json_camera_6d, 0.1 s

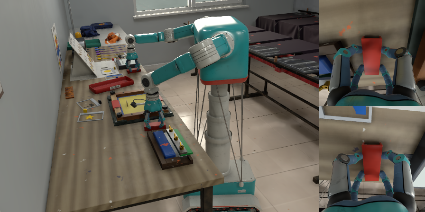R -190 -272 2198, 7 91 41, 45 -40 80, 56, tips 0 -34 123, 35 0 123, 0 35 123, -35 0 123. L -22 82 1394, 6 91 41, -77 -22 60, 55, tips 0 34 123, 35 0 123, 0 -35 123, -34 0 123. Base. Camera 672, -6 -91 -41
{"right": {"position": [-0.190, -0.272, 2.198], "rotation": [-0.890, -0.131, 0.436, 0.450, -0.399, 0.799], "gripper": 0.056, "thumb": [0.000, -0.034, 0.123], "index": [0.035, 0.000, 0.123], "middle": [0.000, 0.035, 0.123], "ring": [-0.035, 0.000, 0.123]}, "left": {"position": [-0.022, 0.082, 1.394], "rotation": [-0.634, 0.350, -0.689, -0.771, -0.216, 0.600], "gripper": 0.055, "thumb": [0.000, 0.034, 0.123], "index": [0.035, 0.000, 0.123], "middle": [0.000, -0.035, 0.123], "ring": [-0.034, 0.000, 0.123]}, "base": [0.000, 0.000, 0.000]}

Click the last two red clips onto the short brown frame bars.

{"right": {"position": [-0.190, -0.272, 2.198], "rotation": [-0.890, -0.131, 0.436, 0.450, -0.399, 0.799], "gripper": 0.037, "thumb": [0.000, -0.017, 0.117], "index": [0.010, 0.000, 0.114], "middle": [0.000, 0.011, 0.114], "ring": [-0.011, 0.000, 0.114]}, "left": {"position": [-0.022, 0.082, 1.394], "rotation": [-0.634, 0.349, -0.690, -0.771, -0.216, 0.600], "gripper": 0.038, "thumb": [0.000, 0.018, 0.118], "index": [0.011, 0.000, 0.115], "middle": [0.000, -0.012, 0.115], "ring": [-0.011, 0.000, 0.115]}, "base": [0.000, 0.000, 0.000]}
